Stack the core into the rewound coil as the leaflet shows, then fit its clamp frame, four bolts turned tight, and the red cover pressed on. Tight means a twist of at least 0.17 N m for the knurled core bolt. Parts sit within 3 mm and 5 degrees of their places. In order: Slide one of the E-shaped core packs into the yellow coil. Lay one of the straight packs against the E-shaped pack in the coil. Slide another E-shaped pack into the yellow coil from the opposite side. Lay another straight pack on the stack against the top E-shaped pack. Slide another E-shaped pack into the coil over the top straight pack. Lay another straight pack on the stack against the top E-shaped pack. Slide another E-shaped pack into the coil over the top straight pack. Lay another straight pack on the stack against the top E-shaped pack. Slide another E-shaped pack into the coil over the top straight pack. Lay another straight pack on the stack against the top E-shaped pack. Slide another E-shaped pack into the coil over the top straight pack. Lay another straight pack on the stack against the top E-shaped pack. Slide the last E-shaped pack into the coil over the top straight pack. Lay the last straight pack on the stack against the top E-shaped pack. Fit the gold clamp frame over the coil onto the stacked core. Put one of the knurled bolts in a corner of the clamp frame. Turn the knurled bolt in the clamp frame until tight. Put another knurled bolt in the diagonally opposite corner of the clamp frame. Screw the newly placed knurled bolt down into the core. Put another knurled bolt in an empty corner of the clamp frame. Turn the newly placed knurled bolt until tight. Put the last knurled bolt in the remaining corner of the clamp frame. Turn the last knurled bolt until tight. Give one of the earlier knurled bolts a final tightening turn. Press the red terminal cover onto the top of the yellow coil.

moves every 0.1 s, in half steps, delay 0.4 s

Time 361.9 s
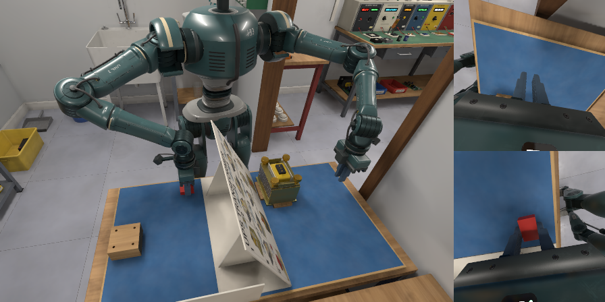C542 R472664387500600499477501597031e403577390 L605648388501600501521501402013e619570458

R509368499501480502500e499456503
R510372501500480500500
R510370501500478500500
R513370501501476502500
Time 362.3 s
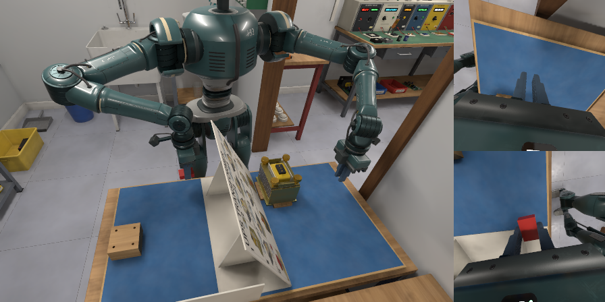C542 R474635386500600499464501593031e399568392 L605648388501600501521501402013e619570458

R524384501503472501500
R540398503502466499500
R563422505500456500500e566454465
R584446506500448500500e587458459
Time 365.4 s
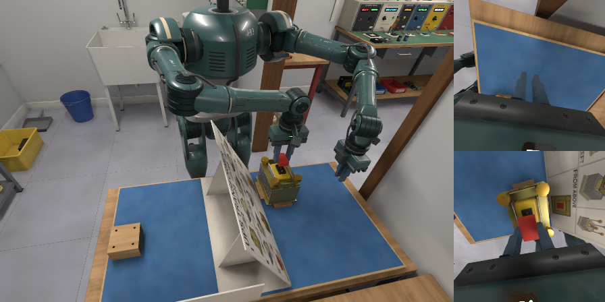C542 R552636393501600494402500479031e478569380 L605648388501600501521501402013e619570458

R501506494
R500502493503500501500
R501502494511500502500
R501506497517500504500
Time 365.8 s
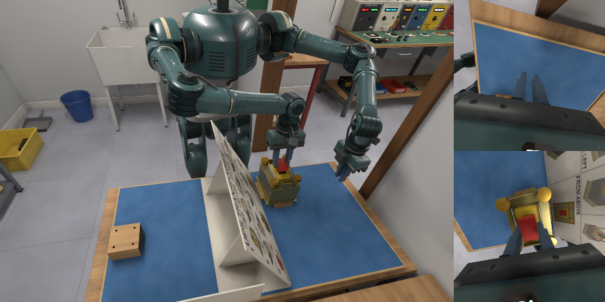C542 R552640392503599487402500479031e478570380 L605648388501600501521501402013e619570458

R501510497515500502500
R500512500510500501500
hold
hold
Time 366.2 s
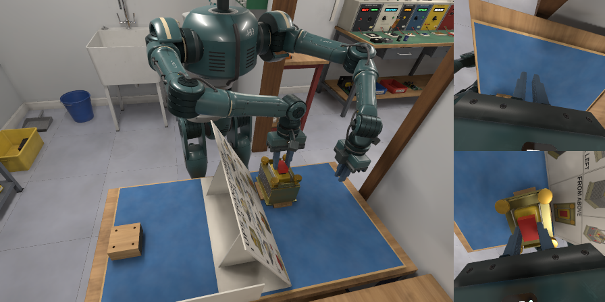C542 R552640391501600495402500479031e478572380 L605648388501600501521501402013e619570458

R499508498
R499516498
R499520498
R499526498
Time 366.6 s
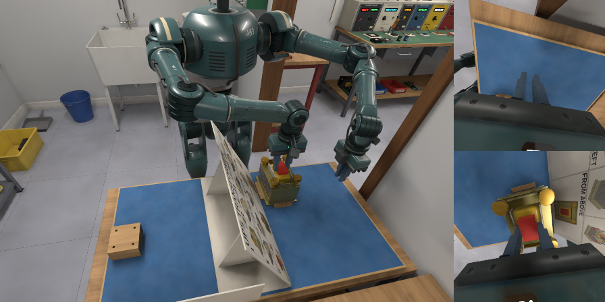C542 R552642391501600499402501479031e478573380 L605648388501600501521501402013e619570458

R499530498
R499532498
R499532498
hold
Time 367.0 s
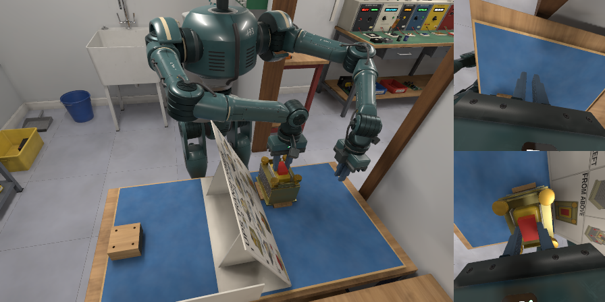C542 R552642391501600499402501479031e478574380 L605648389501600501521501402013e619570458

R499526498
R499518498
R499512498
R499508498501500502500
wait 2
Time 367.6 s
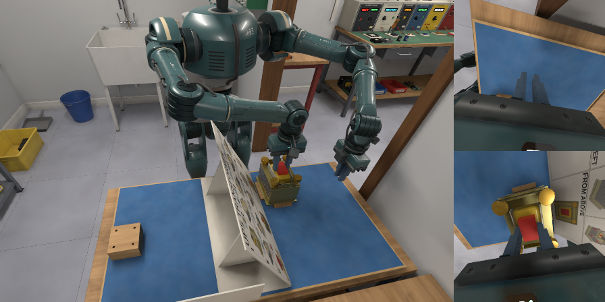C542 R552642391501600499402501479031e478574380 L605648389501600501521501402013e619571458

R499502498
R499498498
R499496498
hold
hold
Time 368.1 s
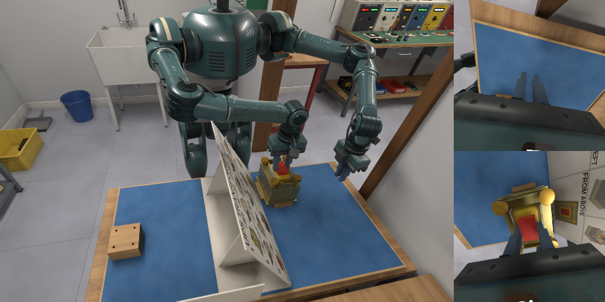C542 R552642391501600499402501479031e478574380 L605648388501600501521501402013e619570458

R499498498
R499500498499500503510
R499500498499500503509
hold
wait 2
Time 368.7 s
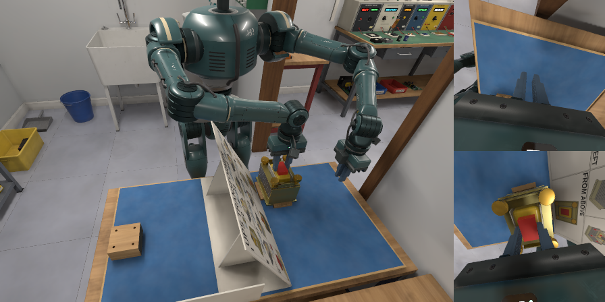C542 R552642391501600499402501479033e478574380 L605648388501600501521501402013e619570458

hold
R500480500 L500500500500500500532
R499462498500500500520
R494456487 L500500500
R487462475
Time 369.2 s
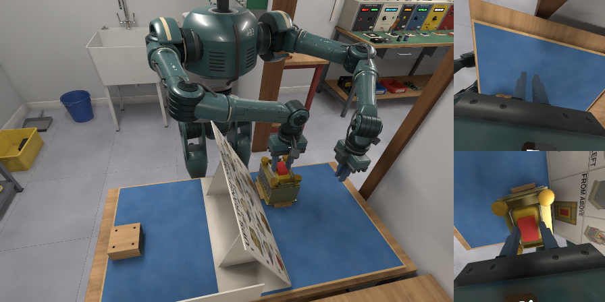C542 R552642391500600499402500479040e478573380 L605648388501600501521501402013e619570458

R472464452
R459462429
R452458417
R449456412
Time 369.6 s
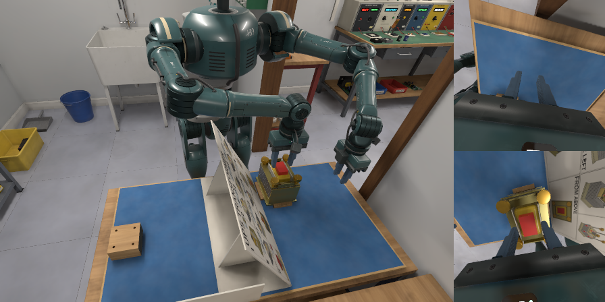C542 R551634389500600499402500479057e476569379 L605648388501600501521501402041e619570458

R449454409
R450456414
R460466430500500500500
R472476452
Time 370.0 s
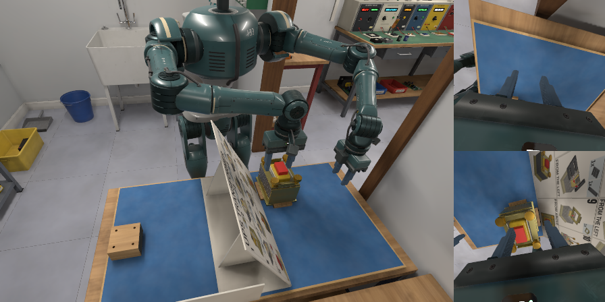C542 R542626374500600499402500479060e465565376 L605648388501600501521501402045e619570458

R487488475
R496496493
R500500500
hold
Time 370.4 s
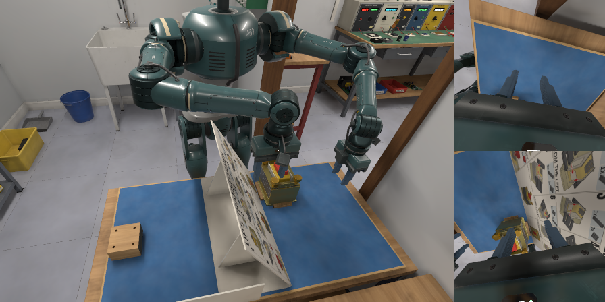C542 R533618357500600499402500479060e458562375 L605648388501600501521501402045e619570458

hold
hold
hold
hold
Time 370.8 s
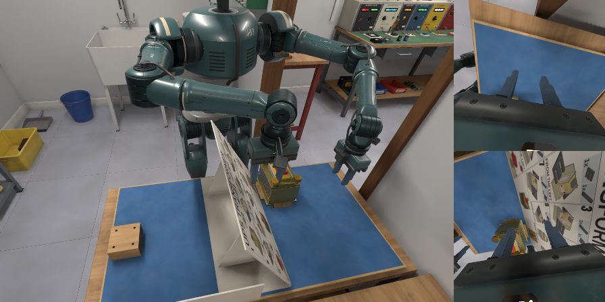C542 R531616355500600499402500479060e458561375 L605648388501600501521501402045e619570458

hold
hold
hold
hold
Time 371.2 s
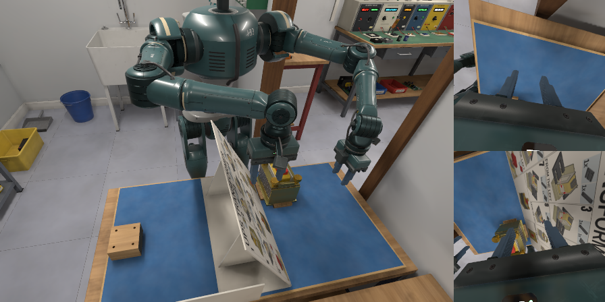C542 R531616355500600499402499479060e458561375 L605648388501600501521501402045e619570458

hold
hold
hold
hold
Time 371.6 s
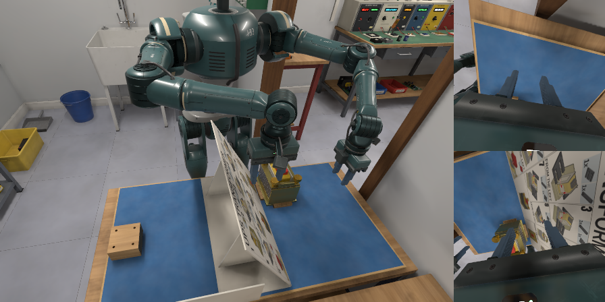C542 R531616355500600499402499479060e458561375 L605648388501600501521501402045e619570458

done
